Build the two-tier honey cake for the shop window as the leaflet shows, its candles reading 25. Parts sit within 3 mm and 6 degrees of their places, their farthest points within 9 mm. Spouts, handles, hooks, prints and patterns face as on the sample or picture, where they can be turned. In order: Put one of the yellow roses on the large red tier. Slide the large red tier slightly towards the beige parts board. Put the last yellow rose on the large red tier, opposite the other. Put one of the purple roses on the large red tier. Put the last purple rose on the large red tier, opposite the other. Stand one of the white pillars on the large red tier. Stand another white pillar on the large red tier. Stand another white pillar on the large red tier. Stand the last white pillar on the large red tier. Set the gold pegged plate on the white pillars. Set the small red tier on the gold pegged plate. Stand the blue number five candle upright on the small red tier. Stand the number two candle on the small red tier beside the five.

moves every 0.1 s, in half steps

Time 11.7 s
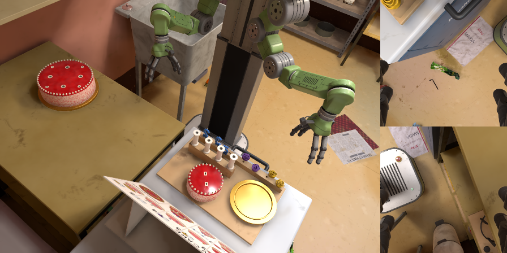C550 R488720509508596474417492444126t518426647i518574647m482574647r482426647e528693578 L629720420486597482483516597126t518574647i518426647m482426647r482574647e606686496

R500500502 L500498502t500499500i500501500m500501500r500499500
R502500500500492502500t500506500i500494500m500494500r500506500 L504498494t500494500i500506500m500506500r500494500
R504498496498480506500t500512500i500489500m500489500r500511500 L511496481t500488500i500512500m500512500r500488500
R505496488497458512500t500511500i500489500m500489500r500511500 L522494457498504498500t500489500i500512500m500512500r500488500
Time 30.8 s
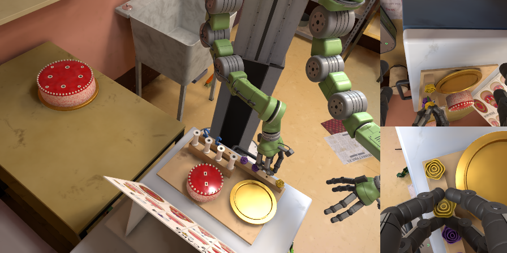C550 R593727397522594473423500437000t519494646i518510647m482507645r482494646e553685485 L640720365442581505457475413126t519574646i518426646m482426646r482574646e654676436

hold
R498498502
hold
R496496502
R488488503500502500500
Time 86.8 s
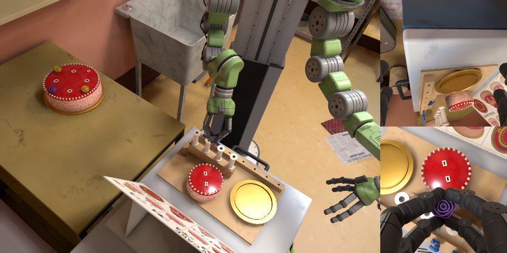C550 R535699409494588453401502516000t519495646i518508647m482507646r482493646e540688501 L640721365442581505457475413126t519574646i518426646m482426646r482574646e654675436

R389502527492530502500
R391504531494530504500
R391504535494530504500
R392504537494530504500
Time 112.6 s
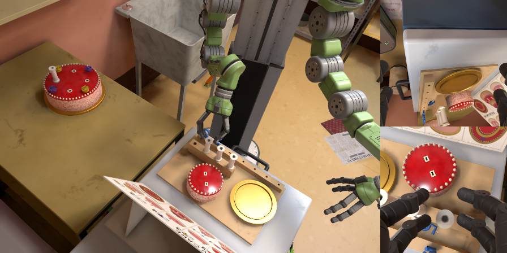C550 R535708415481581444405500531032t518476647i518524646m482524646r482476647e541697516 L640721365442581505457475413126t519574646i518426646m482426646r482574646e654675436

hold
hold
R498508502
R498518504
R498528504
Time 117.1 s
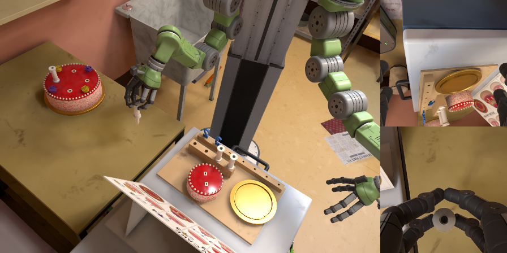C550 R464693436456580460433500575000t518495646i518508646m482516646r482484647e530690507 L640721365442581505457475413126t519574646i518426646m482426646r482574646e654675436

R402488558500526502500
R405486560500526502500
R407486564500526502500
R409486566500526502500
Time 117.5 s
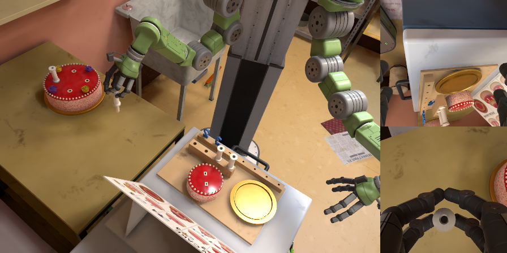C550 R443690448449580469448500586000t518495646i518508646m482516646r482484647e522688506 L639720365442581505457475413126t519574646i518426646m482426646r482574646e654675436

R411486570500524502500
R413486572500524502500
R417488576500524502500
R419490578500526500500
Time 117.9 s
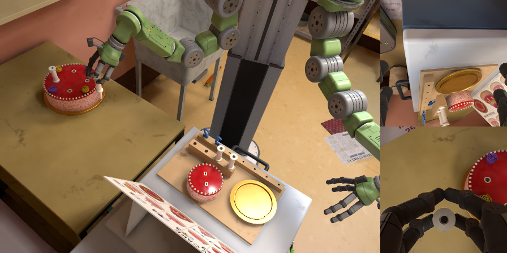C550 R425688463444580478464500593000t518495646i518508646m482516646r482484647e513685506 L639720365442581505457475413126t519574646i518426646m482426646r482574646e654675436

R422490582500526500500
R424492583500524502500
R426496585500524502500
R430498587500524502500
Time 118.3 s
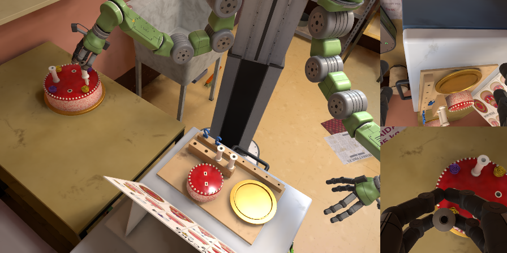C550 R408687480441580488481501598000t518495646i518508646m482516646r482484647e503682508 L639720365442581505457475413126t519574646i518426646m482426646r482574646e654675436

R432498589500524502500
R434500591500524502500
R436500593500524502500
R440502593500522502500
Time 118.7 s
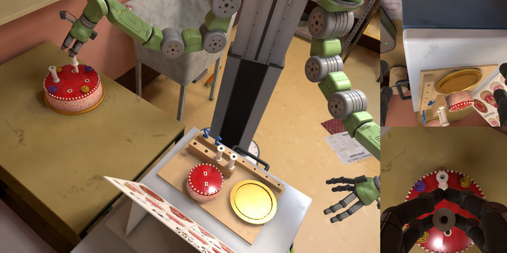C550 R394687499440580498498501600000t518495646i518508646m482516646r482484647e494679512 L639720365442581505457475413126t519574646i518426646m482426646r482574646e654675436

R451516580500518502500
R463530564500514502500
R480538537500510502500
R495532514
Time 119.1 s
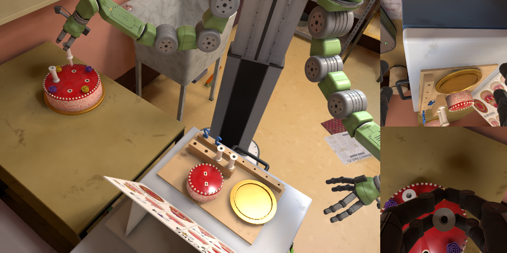C550 R385692512440580504508501600000t518495646i518508646m482516646r482484647e490679516 L639720366442581505457475413126t519574646i518426646m482426646r482574646e654675436

R502520502
hold
hold
Rt500503499
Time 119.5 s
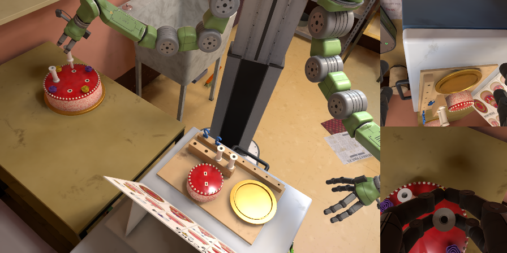C550 R385695512439579505509501600000t518495646i518508646m482516646r482484647e491681516 L639720365442581505457475413126t519574646i518426646m482426646r482574646e654675436

hold
hold
R504498502i500496498
hold
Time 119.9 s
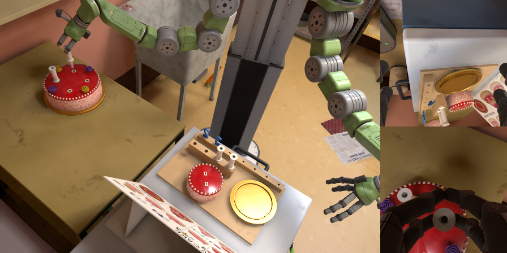C550 R385695512439579505509501600000t518495646i518508646m482516646r482484647e491681516 L639720365442581505457475413126t519574646i518426646m482426646r482574646e654675436

hold
hold
hold
R504508500
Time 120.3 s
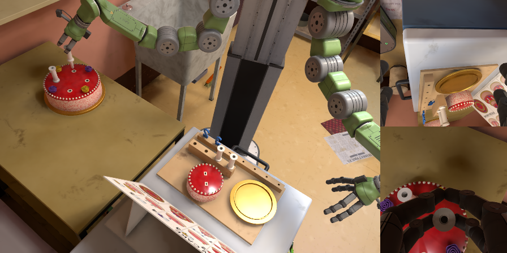C550 R385695512439579505509501600000t518495646i518508646m482516646r482484647e491681516 L639720365442581505457475413126t519574646i518426646m482426646r482574646e654675436

R506520500500500502500
R506524500
R504522502t500502499
R502524502i500497499
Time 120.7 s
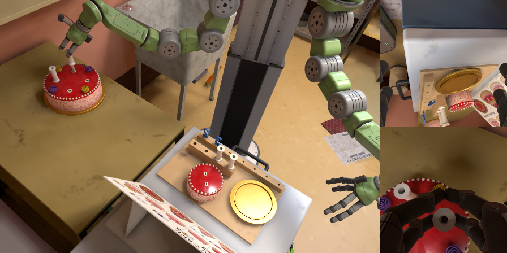C550 R386700512439579505509501600000t518495646i518508646m482516646r482484646e493684516 L639720365442581505457475413126t519574646i518426646m482426646r482574646e654675436

R502532504
R502544502
R500550502
R500554502
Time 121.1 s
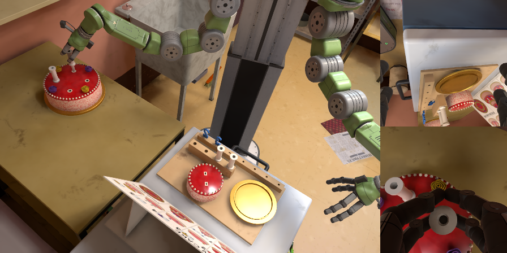C550 R386707512438579505509501600000t518495646i518508646m482516646r482484646e495687516 L639720365442581505457475413126t519574646i518426646m482426646r482574646e654675436

R502554502
R502554502
R502552502
R502556502
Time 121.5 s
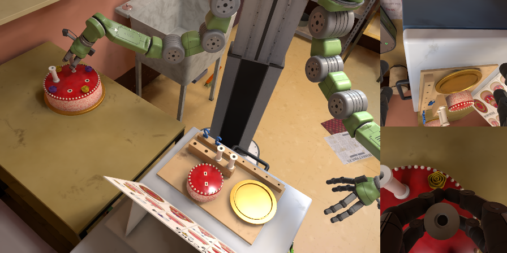C550 R386716512438578505509501600000t518495646i518508646m482516646r482484646e497691516 L640720365442581505457475413126t519574646i518426646m482426646r482574646e654675436

R500558502
R500554502
R502548502
R502534502
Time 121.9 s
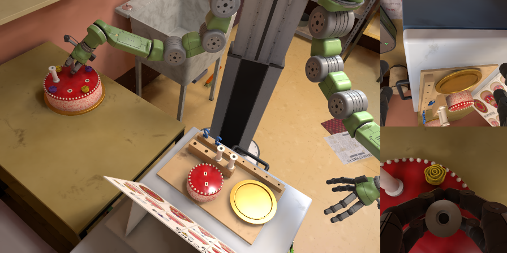C550 R386722512437578505509501600000t518495646i518508646m482516645r482485646e498693516 L640721365442581505457475413126t519574646i518426646m482426646r482574646e654675436

hold
hold
hold
R502524500
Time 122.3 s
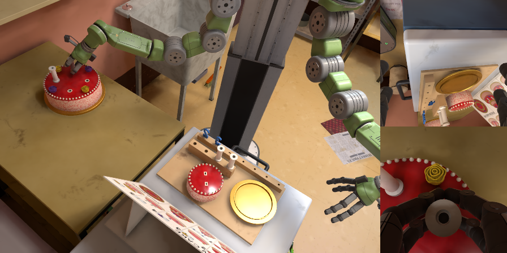C550 R386722512437578505509501600000t518495646i518508646m482517645r482485646e498693516 L640721365442581505457475413126t519574646i518426646m482426646r482574646e654675436

R502516500
R502508502t500497500i500502500m500498500r500501500
R502500502t500486501i500511501m500504501r500495501
Rt500480501i500517501m500508501r500491501
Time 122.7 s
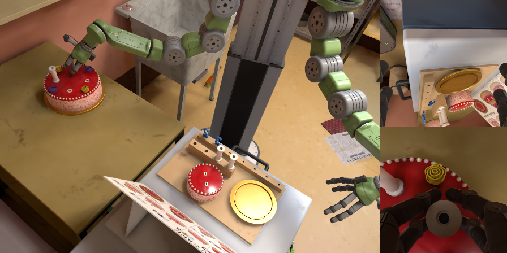C550 R386722512439579505509501600010t518487647i518513647m482518646r482483646e498693516 L639720365442581505457475413126t519574646i518426646m482426646r482574646e654675436

Rt500483500i500516501m500508501r500490501
Ri500510500m500507500r500493500
Rm500506501r500495500
hold
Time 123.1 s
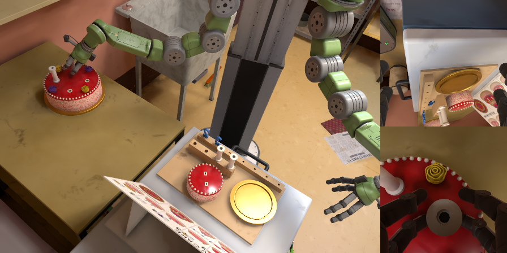C550 R386722512439579505509501600036t518474646i518526647m482526647r482474647e498693516 L639720365442581505457475413126t519574646i518426646m482426646r482574646e654675436

Rt500501500i500499500r500499500
R502496502r500501500
R502484502m500502500
R500466502m500501500
R500438502m500498500
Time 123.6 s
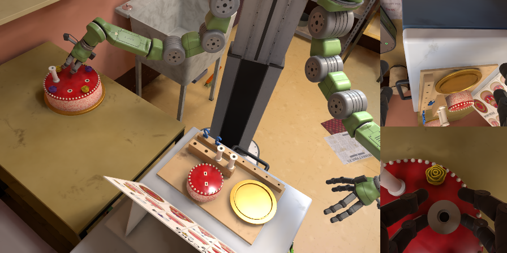C550 R386719512439579505509501600034t518475646i518525647m482527647r482475647e498692516 L639720365442581505457475413126t519574646i518426646m482426646r482574646e654675436

R502416498m500497500r500501500
R515408481500496500500
R528418459500490500500
R547448434500484500500
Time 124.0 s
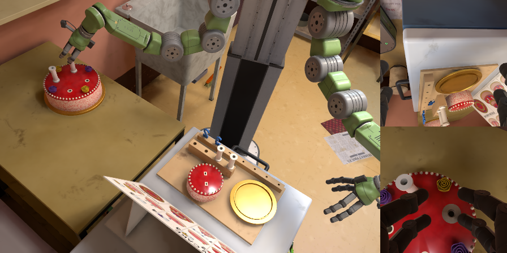C550 R389702508438578503506501600034t518475646i518525647m482525647r482476647e496687515 L639720365442581505457475413126t519574646i518426646m482426646r482574646e654675436

R560480413500480498500
R568498407500478498500
R572500407500476498500
R574500409500476500500
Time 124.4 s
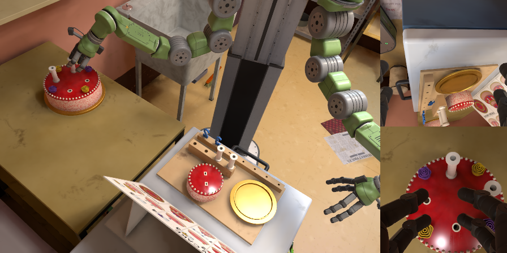C550 R402699489439579494490500600034t518475646i518525647m482525647r482476647e505689511 L639720365442581505457475413126t519574646i518426646m482426646r482574646e654675436

R574500413500476500500
R576502415500476498500e548504490 Le500502498
R580500414500476498500
R582500416498476498500
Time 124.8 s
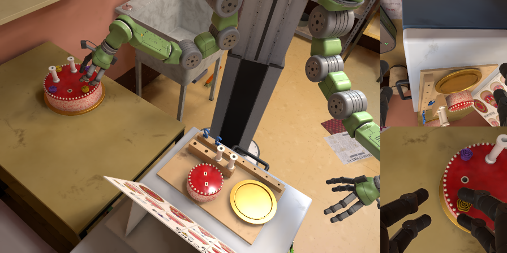C550 R418699471441579484474500597034t518475646i518525647m482525647r482476647e515690508 L639720365442581505457475413126t519574646i518426646m482426646r482574646e654675436

R585500420498476498500
R587500424500474498500
R587502426500474498500
R589500428500476498500
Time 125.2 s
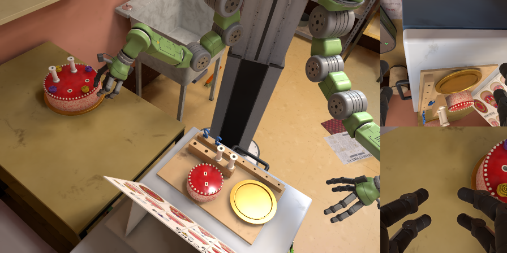C550 R436699454445579474457500590034t518475646i518525647m482525647r482476647e523692508 L639721365442581505457475413126t519574646i518426646m482426646r482574646e654676436

R591500430500476498500
R595500434500476498500
R597500438500474498500
R597500440500474498500
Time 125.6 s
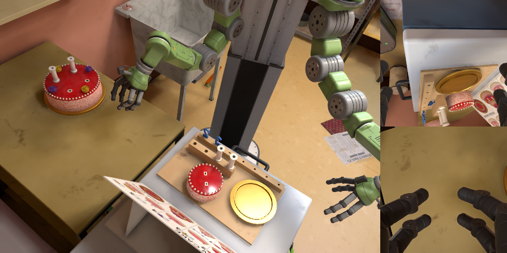C550 R456699439450580466443499582034t518475646i518525647m482525647r482476647e530693509 L639721365442581505457475413126t519574646i518426646m482426646r482574646e654676436

R598500442498474498500
R602500445498476498500
R604502449500476498500
R604502451500474498500
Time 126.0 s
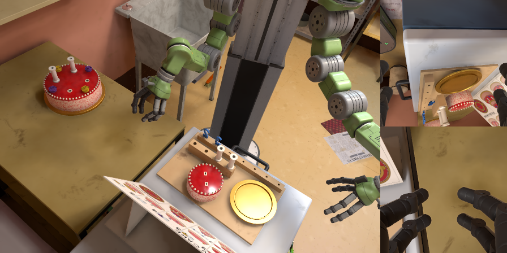C550 R475699429456580458431500572034t518475646i518525647m482525647r482476647e535693510 L639721365442581505457475413126t519574646i518426646m482426646r482574646e654676436

R604500453500474498500
R606500457500476498500
R608500461500476498500
R609498465500476498500
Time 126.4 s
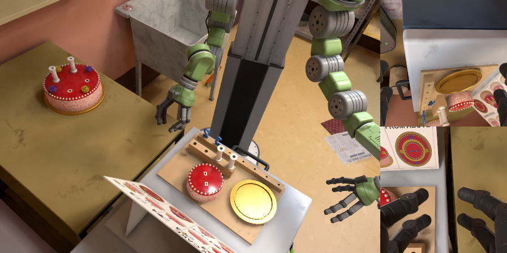C550 R501700418466580451418500557034t518475646i518525647m482525647r482476647e538693510 L640721365442581505457475413126t519574646i518426646m482426646r482574646e654676436

R609498467500476498500
R611498469500476498500
R611500471500476498500
R611500475500476498500
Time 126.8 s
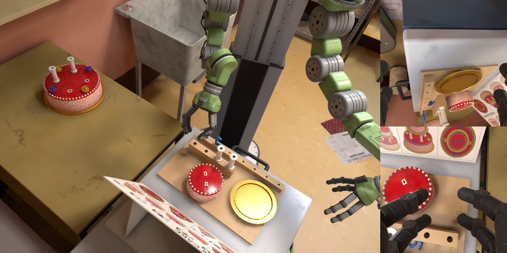C550 R524700411474581447410500543034t518475646i518525647m482525647r482476647e540693508 L640721365442581505457475413126t519574646i518426646m482426646r482574646e654676436

R609504479500476498500
R595516484500480498500
R574532489500484500500
R542540494
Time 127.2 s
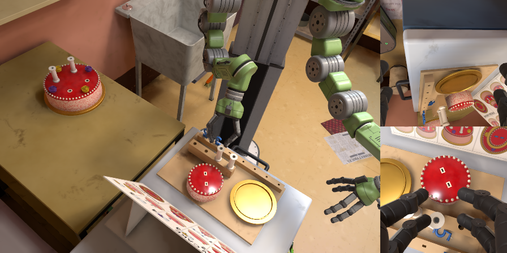C550 R543702408481581444405499531034t518475646i518525647m482525647r482476647e543693507 L640721365442581505457475413126t519574646i518426646m482426646r482574646e654676436

R516536499500496498500
R502522502
hold
hold
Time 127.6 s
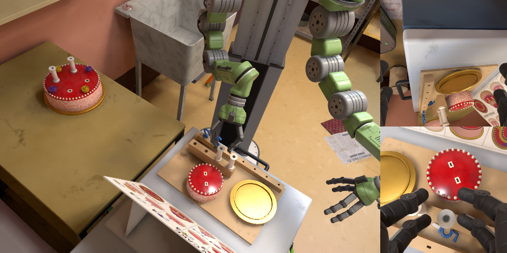C550 R547708407483581444404500528034t518475646i518525647m482525647r482476647e543695508 L640721365442581505457475413126t519574646i518426646m482426646r482574646e654676436

hold
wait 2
R496498504
R494500504
hold
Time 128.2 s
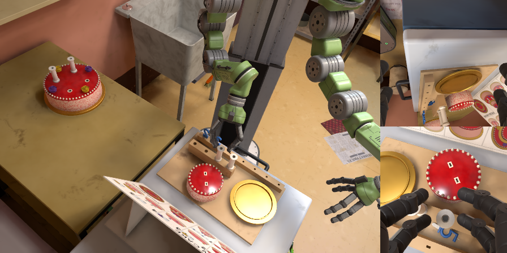C550 R547708407483581444404500528034t518475646i518525647m482525647r482476647e543695508 L640721365442581505457475413126t519574646i518426646m482426646r482574646e654676436

hold
hold
R498508502
R498518502
R498528502
